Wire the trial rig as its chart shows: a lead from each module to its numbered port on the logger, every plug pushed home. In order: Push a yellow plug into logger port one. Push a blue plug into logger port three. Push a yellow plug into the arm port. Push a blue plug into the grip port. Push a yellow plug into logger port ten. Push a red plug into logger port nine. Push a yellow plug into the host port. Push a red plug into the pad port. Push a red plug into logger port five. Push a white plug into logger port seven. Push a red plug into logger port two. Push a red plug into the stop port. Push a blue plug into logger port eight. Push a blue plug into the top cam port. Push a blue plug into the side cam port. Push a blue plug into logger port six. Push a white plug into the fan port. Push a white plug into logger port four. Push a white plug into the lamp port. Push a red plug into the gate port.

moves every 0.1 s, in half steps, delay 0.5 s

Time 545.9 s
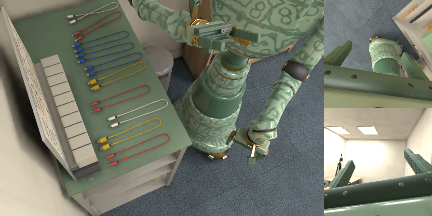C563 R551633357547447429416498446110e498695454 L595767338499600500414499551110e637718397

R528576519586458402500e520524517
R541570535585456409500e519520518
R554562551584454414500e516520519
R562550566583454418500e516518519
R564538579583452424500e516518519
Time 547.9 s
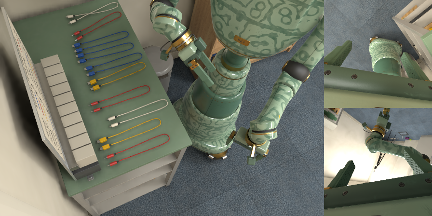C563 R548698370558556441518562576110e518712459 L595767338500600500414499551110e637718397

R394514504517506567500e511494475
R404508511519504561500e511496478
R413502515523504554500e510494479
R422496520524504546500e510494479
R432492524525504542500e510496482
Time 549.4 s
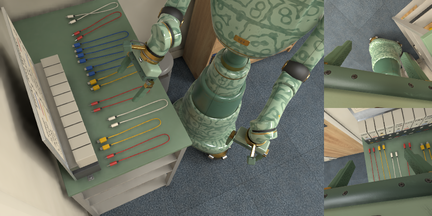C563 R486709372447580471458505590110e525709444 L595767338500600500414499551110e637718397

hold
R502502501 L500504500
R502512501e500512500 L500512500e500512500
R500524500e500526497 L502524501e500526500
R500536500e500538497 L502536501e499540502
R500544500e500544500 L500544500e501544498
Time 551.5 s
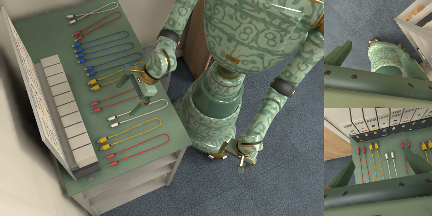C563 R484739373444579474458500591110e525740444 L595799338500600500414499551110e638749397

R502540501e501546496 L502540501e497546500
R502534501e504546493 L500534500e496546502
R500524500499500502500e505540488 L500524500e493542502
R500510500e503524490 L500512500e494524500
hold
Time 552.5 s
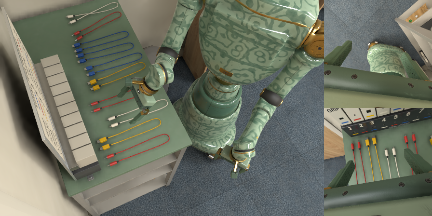C563 R484756373444579474458500591110e526760440 L595815338499600500414499551110e636769398

R492530475497500503500
R487548457498500506466
R484562445496498507500
R482570438495498506460
R481572436495498506470
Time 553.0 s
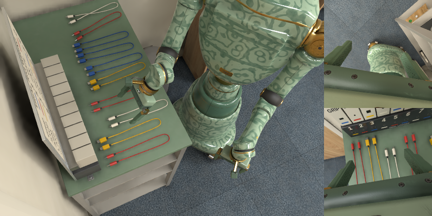C563 R484757373444579474458500591110e525760441 L595815338499600500414499551110e636769398

R484570436495498506466
R484570436494498508500e480474475
R485566440494496508485
R484558447495496506500
R490540463
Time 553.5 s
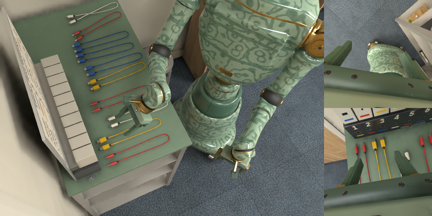C563 R480773358440575472458500591056e517756441 L595815338500600500414499551110e636769398

R497518482
R501502496497498500500
hold
hold
R488518492500502500500
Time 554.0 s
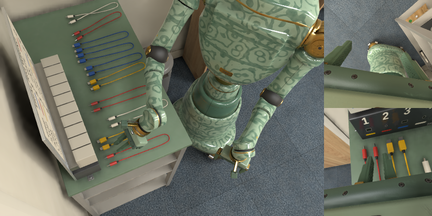C563 R475788344436571470458501591021e515750433 L595815338500600500414499551110e636769398

R476532488499504502500
R475534489
R481526492
R485520493
R487516494
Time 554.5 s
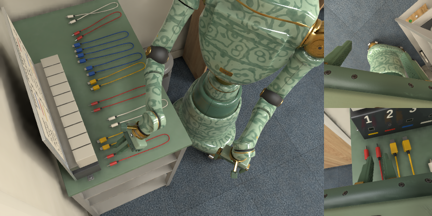C563 R475790343436570469458502591021e515749432 L595815338499600500414499551110e636769398

hold
hold
hold
hold
hold
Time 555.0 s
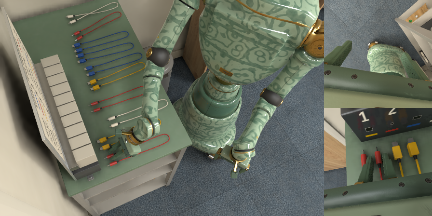C563 R469797340435570469459502591021e515746427 L595815338499600500414499551110e636769398

R500502500500500500479
hold
hold
hold
hold
hold
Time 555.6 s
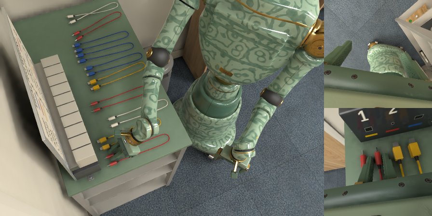C563 R469797340435570469459502591012e515746427 L595815338499600500414499551110e636769398

R503478503
R506454502
R508448499
R510458495500500500500
R514472483500498500500
R518480473500496500500
R523490464500494500500e510478469
R526494457499494502500e514472465
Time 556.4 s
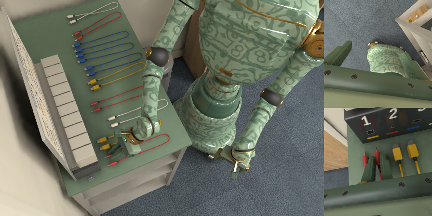C563 R470792340436570469458502591012e514747429 L595815338500600500414499551110e636769398

R524502460499494502500
R519508469500494500500
R510516479
R503524487
R498534493
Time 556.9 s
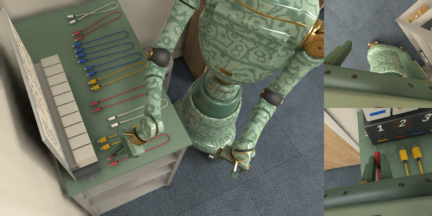C563 R475786333436570467455502589012e517742423 L595815338500600500414499551110e636769398

R495538496
R498532499
R500522500
R499512502
hold
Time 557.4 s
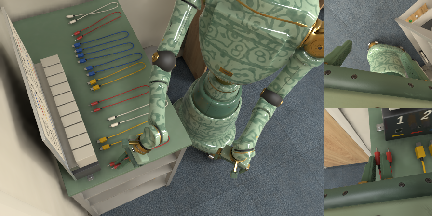C563 R478791327437570465453502588012e522737416 L595815338500600500414499551110e636769398

hold
R502498501
hold
hold
R500500500500500500510
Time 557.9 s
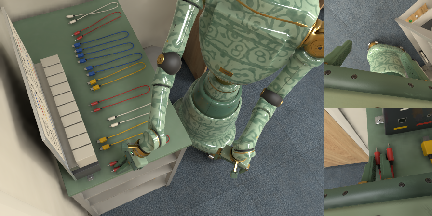C563 R477798327437570465453502588012e525734413 L595815338500600500414499551110e636769398

hold
hold
hold
R502496501
R503482503
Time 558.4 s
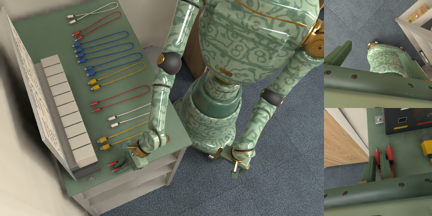C563 R477798327437570465453502588012e525734413 L595815338499600500414499551110e636769398

R506470505
R516466509
R522468514
R520474517
R513482519
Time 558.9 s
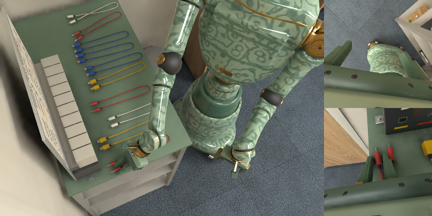C563 R477797327437570465453502588022e524735414 L595815338499600500414499551110e636769398

R501488527
R489490535500502500500
R473490556e466528552
R463490574500504500500e459534570
R455492590e457536582
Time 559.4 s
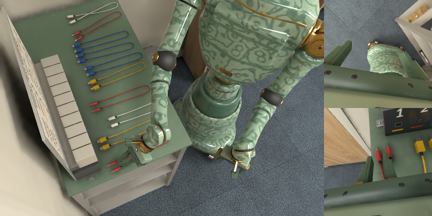C563 R481789330438570465453502588022e520743421 L595815338499600500414499551110e636769398

R453498592501504498500e463532584
R456508583500504500500e469522576
R463518568e475516563
R478516542e486508538
hold
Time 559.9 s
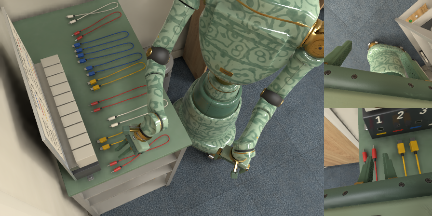C563 R476786344437570466454502589022e512751437 L595815338500600500414499551110e636769398

R500500503
hold
R497502500
R487516494501502498500
R478530489
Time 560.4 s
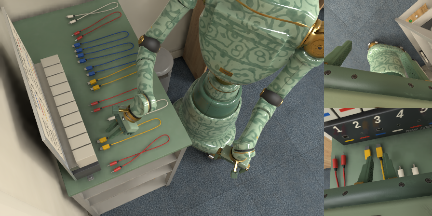C563 R467789360436570467456502590022e506755451 L595815338499600500414499551110e636769398

R476532488
R479526490
R485520493
R490516494
R494508498
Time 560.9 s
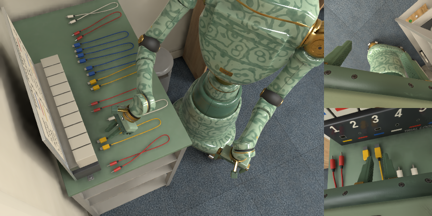C563 R465791360436570468457502590022e506754449 L595815338500600500414499551110e636769398

hold
hold
R500500500
R500500500500500500478
hold
